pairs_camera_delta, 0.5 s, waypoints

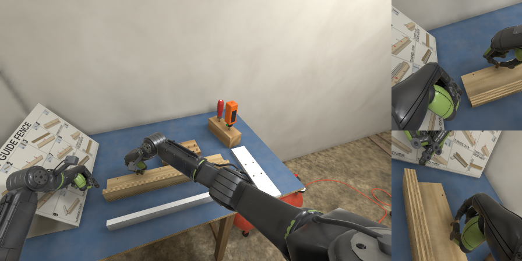R -246 173 768, -5 78 62, -90 -31 32, 0, tips 17 36 106, 19 54 108, 6 45 62, -10 43 56, -22 42 51. L -365 203 670, 44 68 59, 34 48 -81, 0, tips 21 -44 80, 17 -47 124, 6 -44 75, -10 -40 66, -22 -38 59. Base. Camera 1448, 0 -78 -63

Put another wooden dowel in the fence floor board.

R: position x=+0 y=+2 z=+2 grip=+1 thumb thumb_x=+4 thumb_y=+22 thumb_z=-14 index index_x=+5 index_y=-20 index_z=-15 middle middle_x=+0 middle_y=-1 middle_z=+3 ring ring_x=+0 ring_y=-1 ring_z=+2 little little_x=+1 little_y=+0 little_z=+2 | L: position x=+0 y=+0 z=+0 rotation rx=-0.1 ry=+0.0 rz=+0.1 thumb thumb_x=+0 thumb_y=+0 thumb_z=+0 index index_x=+0 index_y=-1 index_z=+1 middle middle_x=+0 middle_y=+1 middle_z=+0 ring ring_x=+0 ring_y=+0 ring_z=+0 little little_x=+1 little_y=+0 little_z=+1 | base forward=+0 left=+0 turn_left=+0.0
